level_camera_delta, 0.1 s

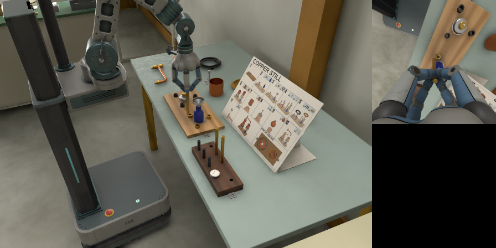R -22 636 1094, 0 100 -1, 100 0 0, 4, tips 0 -10 156, 12 0 157, 0 14 157, -11 0 157. Base. Camera 1534, -3 60 80, 100 4 0

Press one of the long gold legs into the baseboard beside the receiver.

R501501500501499499496t500524483i463500470m500463470r537500470 B500500500
